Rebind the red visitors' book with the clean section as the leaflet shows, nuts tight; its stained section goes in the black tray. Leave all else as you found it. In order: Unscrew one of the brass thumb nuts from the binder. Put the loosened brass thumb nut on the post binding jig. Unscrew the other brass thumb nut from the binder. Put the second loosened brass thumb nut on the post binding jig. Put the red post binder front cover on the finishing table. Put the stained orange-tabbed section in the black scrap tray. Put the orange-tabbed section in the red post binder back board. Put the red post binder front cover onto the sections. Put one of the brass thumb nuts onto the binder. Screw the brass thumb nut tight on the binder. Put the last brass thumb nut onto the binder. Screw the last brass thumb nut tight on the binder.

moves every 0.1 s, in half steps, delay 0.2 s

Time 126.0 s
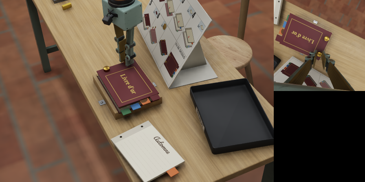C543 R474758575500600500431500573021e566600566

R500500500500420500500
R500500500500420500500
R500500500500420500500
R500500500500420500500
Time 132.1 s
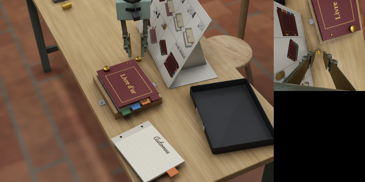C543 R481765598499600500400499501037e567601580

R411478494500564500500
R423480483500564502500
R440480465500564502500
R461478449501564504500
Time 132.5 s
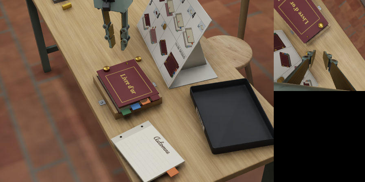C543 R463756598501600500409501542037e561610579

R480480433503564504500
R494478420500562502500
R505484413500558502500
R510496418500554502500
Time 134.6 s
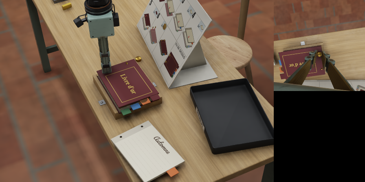C543 R456759567500600500485500599022e557613561

R500500500500456500500
R500500500500428500500
R500500500500418500500
R500500500500418500500
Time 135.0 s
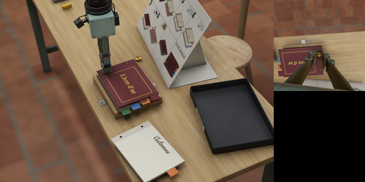C543 R456759567500600500470500595021e557613561

R500500500500420500500
R500500500500420500500
R500500500500418500500
R500500500500420500500
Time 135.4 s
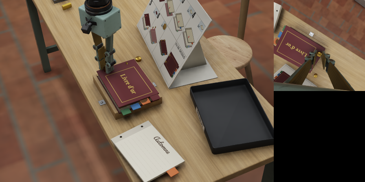C543 R456759567500600500420500560021e557613561

R500500500500420500500
R500500500500420500500
R500500500500418500500
R500500500500418500500
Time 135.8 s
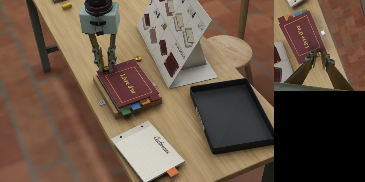C543 R456759567500600500400500509021e557613561

R500500500500420500500
R500500500500420500500
R500500500500420500500
R500500500500420500500
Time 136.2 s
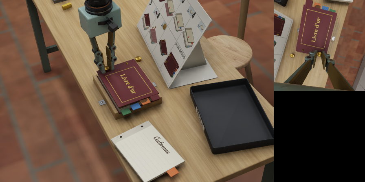C543 R456759567500600500418500442021e557613561

R500500500500420500500
R500500500500418500500
R500500500500418500500
R500500500500420500500
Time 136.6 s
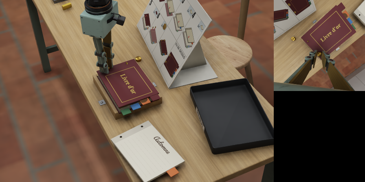C543 R456758567500600500460500408021e557613561

R500500500500420500500
R500500500500420500500
R500500500500420500500
R500500500500418500500
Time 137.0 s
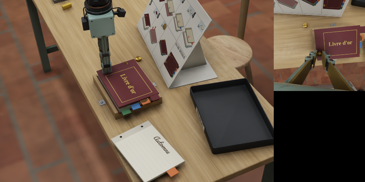C543 R456758567500600500521500402021e557613561

R500500500500418500500
R500500500500420500500
R500500500500420500500
R500500500500420500500
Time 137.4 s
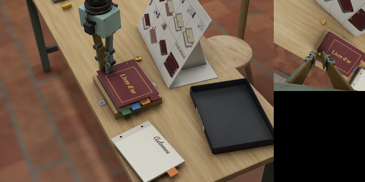C543 R456758567500600500580500439021e557613561

R500500500500420500500
R500500500500420500500
R500500500500418500500
R500500500500418500500
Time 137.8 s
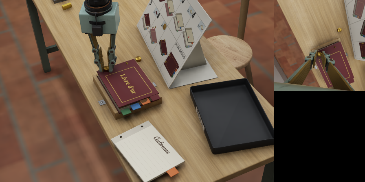C543 R456758567500600500600500497021e557613561

R500500500500420500500
R500500500500420500500
R500500500500420500500
R500500500500420500500
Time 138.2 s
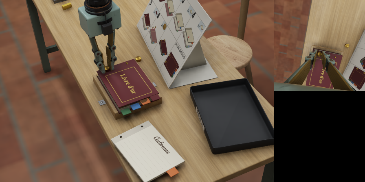C543 R456758567500600500583500556021e557613561

R500500500500422500500
R500500500500446500500
hold
hold
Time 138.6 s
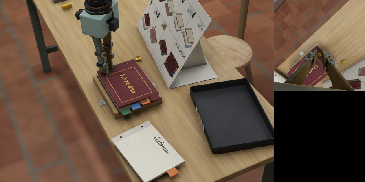C543 R456758567500600500535500594021e557613561

hold
R500500500500500500511
hold
hold
hold
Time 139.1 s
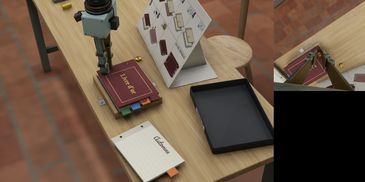C543 R456758567500600500527500596021e557613561

hold
hold
R500500500500512500500
R500500500500544500500
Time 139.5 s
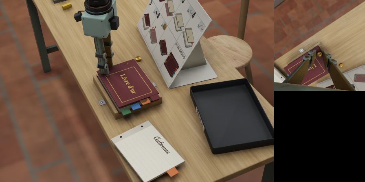C543 R456758567500600500527500596033e557613561

R500500500500572500500
R500500500500582500500
R500500500500582500500
R500500500500580500500
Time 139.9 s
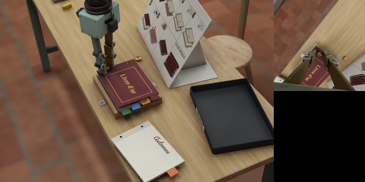C543 R456758567500600500561500579033e557613561

R500500500500580500500
R500500500500580500500
R500500500500580500500
R500500500500580500500
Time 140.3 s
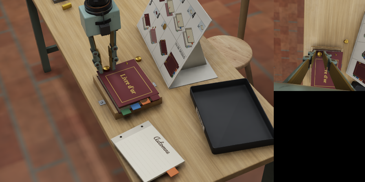C543 R456758567500600500596500528033e557613561

R500500500500582500500
R500500500500582500500
R500500500500580500500
R500500500500580500500
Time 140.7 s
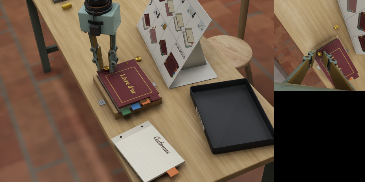C543 R456758567500600500594500467033e557613561

R500500500500580500500
R500500500500580500500
R500500500500580500500
R500500500500580500500
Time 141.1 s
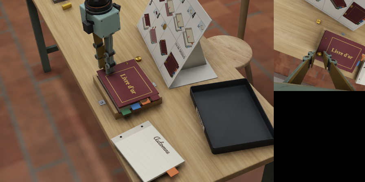C543 R456758567500600500557500418033e557613561

R500500500500580500500
R500500500500582500500
R500500500500582500500
R500500500500580500500
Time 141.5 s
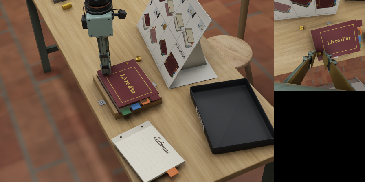C543 R456758567500600500498500400033e557612561

R500500500500580500500
R500500500500580500500
R500500500500580500500
R500500500500580500500
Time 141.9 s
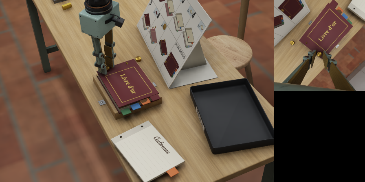C543 R456758567500600500446500416033e557612561

R500500500500580500500
R500502500500580500500
R500500500500580500500
R500500500500580500500
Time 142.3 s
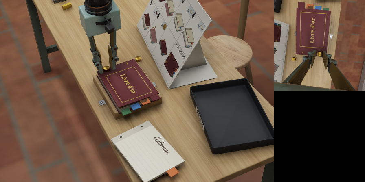C543 R456758567500600500405500470033e557613561

R500500500500582500500
R500500500500582500500
R500500500500580500500
R500500500500580500500
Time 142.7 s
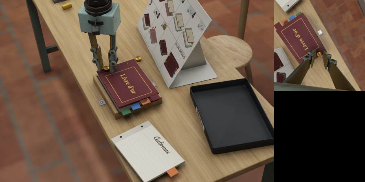C543 R456758567500600500405500532033e557613561

R500500500500580500500
R500500500500580502500
R500500500500580502500
R500500500500578500500
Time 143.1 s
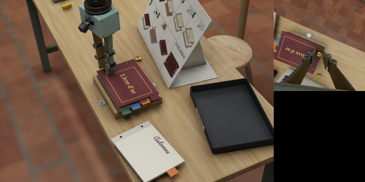C543 R456758567500600500442500581033e556613561

R500500500500552500500
R500500500500520500500
hold
hold
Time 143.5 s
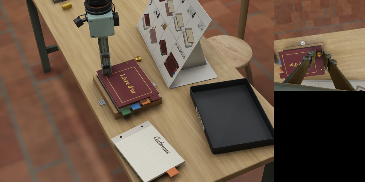C543 R456758567500600500485500599033e557613561

R500500500500498500477
hold
hold
hold
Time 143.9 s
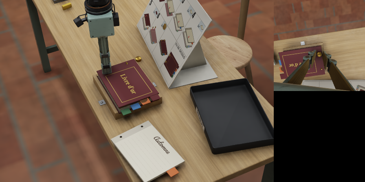C543 R456758567500600500485500599026e557613561

R500500500500488500500
R500500500500456500500
R500500500500428500500
R500500500500420500500
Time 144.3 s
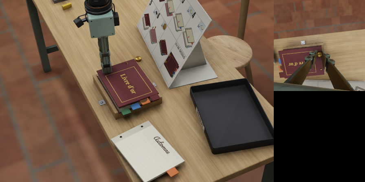C543 R456758567500600500476500597022e557613561

R500500500500420500500
R500500500500420500500
R500500500500420500500
R500500500500418500500
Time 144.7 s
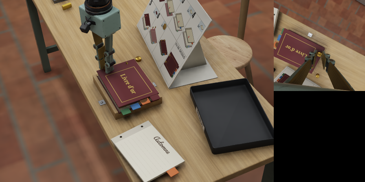C543 R456758567500600500425500566022e557613561

R500500500500418500500
R500500500500420500500
R500500500500420500500
R500500500500420500500
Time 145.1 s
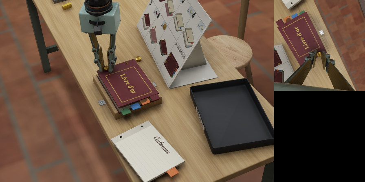C543 R456758567500600500400500509022e557613561

R500500500500420500500
R500500500500418500500
R500500500500418500500
R500500500500420500500
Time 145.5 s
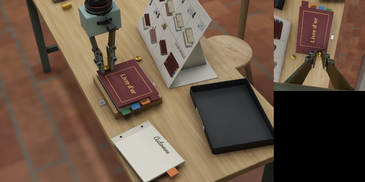C543 R456758567500600500414500449022e557613561

R500500500500420500500
R500500500500420500500
R500500500500420500500
R500500500500420500500
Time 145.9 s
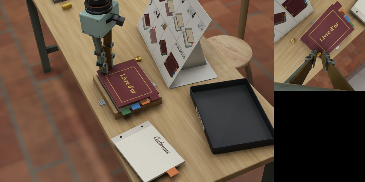C543 R456758567500600500460500408022e557613561

R500500500500418500500
R500500500500418500500
R500500498500420500500
R500500498500420500500
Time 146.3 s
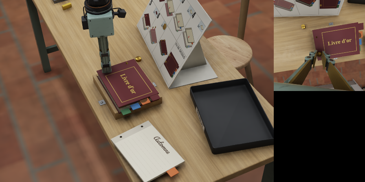C543 R456758567500600500521500402022e557613561

R500500500500420500500
R500500500500420500500
R500500500500418500500
R500500498500418500500
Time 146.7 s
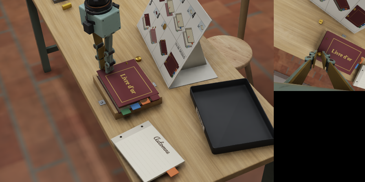C543 R456758567500600500574500433022e557613561

R500500500500420500500
R500500500500420500500
R500500500500420500500
R500500498500420500500
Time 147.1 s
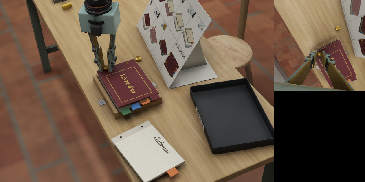C543 R456758567500600500599500489022e557613561

R500500500500420500500
R500500500500418500500
R500500500500418500500
R500500500500420500500
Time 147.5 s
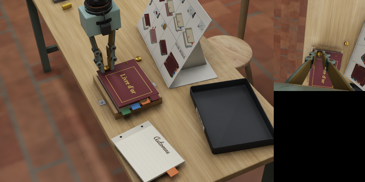C543 R456758567500600500587500549022e557613561

R500500500500420500500
R500500500500422500500
R500500500500448500500
R500500500500480500500
